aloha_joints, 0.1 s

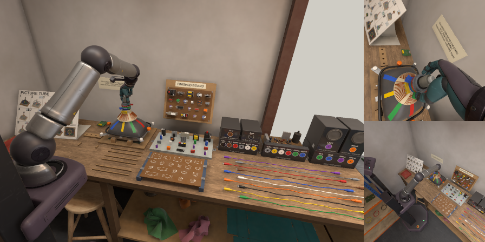R joints 26 47 31 67 9 48 -59, 688 2 252, -2 -1 -100, 69 72 -2, 54, tips 16 12 124, 24 81 125, 6 81 125, -10 41 66, -21 40 59. Torso joints 683. Base. Camera -336 -544 708, 87 16 -46, 20 -98 3
[0.455, 0.828, 0.542, 1.174, 0.153, 0.841, -1.027, 0.56, 0.016, 0.012, 0.124, 0.024, 0.081, 0.125, 0.006, 0.081, 0.125, -0.010, 0.041, 0.066, -0.021, 0.040, 0.059, 0.683, 0.000, 0.000, 0.000]

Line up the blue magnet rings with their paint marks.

[0.454, 0.831, 0.542, 1.177, 0.152, 0.836, -1.028, 0.57, 0.015, 0.012, 0.124, 0.024, 0.081, 0.125, 0.006, 0.082, 0.125, -0.010, 0.041, 0.066, -0.021, 0.039, 0.060, 0.683, 0.000, 0.000, 0.000]
